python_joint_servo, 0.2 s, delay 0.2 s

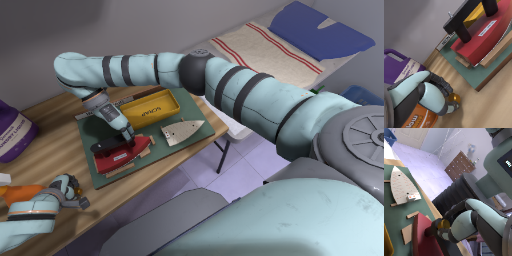R joints 76 12 -68 61 156 -145 -74, 410 -6 136, 0 0 -100, -96 -29 0, 16, tips 13 25 104, 18 53 105, 3 52 105. L joints 43 62 -82 128 33 -83 117, 359 199 32, -1 0 -100, -100 2 1, 22, tips 12 -22 104, 18 -57 105, 3 -57 105. Torso joints 307. Base. Camera 88 -33 620, 43 -27 -86, -49 -87 3
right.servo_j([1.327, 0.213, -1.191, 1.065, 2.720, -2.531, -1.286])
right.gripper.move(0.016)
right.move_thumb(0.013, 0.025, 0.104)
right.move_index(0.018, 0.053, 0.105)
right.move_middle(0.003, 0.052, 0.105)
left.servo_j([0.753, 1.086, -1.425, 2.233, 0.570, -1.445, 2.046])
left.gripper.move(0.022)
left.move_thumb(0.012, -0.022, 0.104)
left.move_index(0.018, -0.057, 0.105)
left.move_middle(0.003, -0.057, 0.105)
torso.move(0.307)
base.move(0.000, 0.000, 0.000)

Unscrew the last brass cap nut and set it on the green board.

right.servo_j([1.536, 0.180, -1.532, 1.224, 2.617, -2.494, -1.977])
right.gripper.move(0.000)
right.move_thumb(0.015, 0.045, 0.097)
right.move_index(0.017, 0.040, 0.101)
right.move_middle(0.003, 0.049, 0.103)
left.servo_j([0.775, 1.107, -1.410, 2.275, 0.619, -1.477, 2.050])
left.gripper.move(0.048)
left.move_thumb(0.012, -0.008, 0.104)
left.move_index(0.018, -0.070, 0.105)
left.move_middle(0.003, -0.070, 0.105)
